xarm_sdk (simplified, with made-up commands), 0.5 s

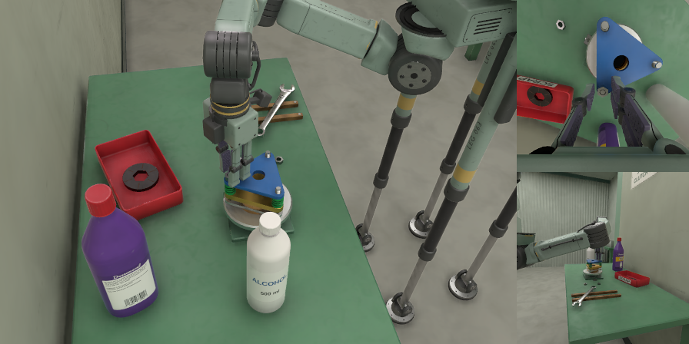R 684 150 144, 0 0 -100, -41 91 0, 27. Base. Camera 847 765 816, -22 -64 -73, -95 31 2
arm.set_servo_cartesian([683.6, 149.9, 143.5, 180.0, -0.2, -155.8])
arm.set_gripper_position(193)
base.move(0.0, 0.0, 0.0)

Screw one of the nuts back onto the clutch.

arm.set_servo_cartesian([683.6, 149.8, 141.5, 180.0, -0.2, -156.1])
